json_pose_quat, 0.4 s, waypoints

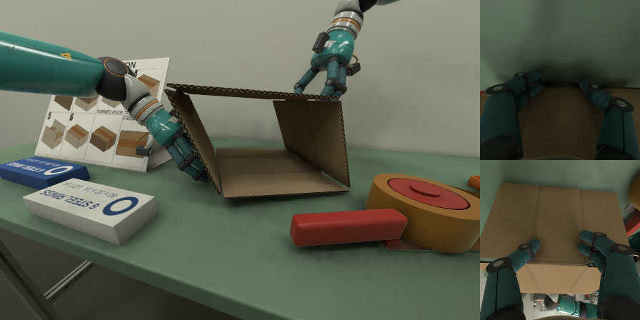R 560 -216 150, -6 39 -92, -98 -18 -1, 60, tips 0 -40 145, 12 38 147, -12 37 147. L 546 16 23, -3 -66 -75, 100 -3 -1, 60, tips 0 40 145, 12 -37 147, -12 -37 147. Base. Head -8 22. Camera 197 -13 175, 92 -13 -37, -14 -99 0
{"right": {"position": [0.560, -0.216, 0.150], "rotation": [0.132, -0.751, 0.628, 0.154], "gripper": 0.060, "thumb": [0.000, -0.040, 0.145], "index": [0.012, 0.038, 0.147], "middle": [-0.012, 0.037, 0.147]}, "left": {"position": [0.546, 0.016, 0.023], "rotation": [0.242, 0.671, 0.653, -0.254], "gripper": 0.060, "thumb": [0.000, 0.040, 0.145], "index": [0.012, -0.037, 0.147], "middle": [-0.012, -0.037, 0.147]}, "base": [0.000, 0.000, 0.000], "head": [-0.139, 0.384]}

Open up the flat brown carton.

{"right": {"position": [0.563, -0.267, 0.150], "rotation": [0.252, -0.754, 0.595, 0.116], "thumb": [0.000, -0.039, 0.145], "middle": [-0.012, 0.037, 0.148]}, "left": {"position": [0.546, 0.014, 0.031], "rotation": [0.304, 0.696, 0.626, -0.176], "thumb": [0.000, 0.040, 0.146], "index": [0.012, -0.038, 0.147]}}
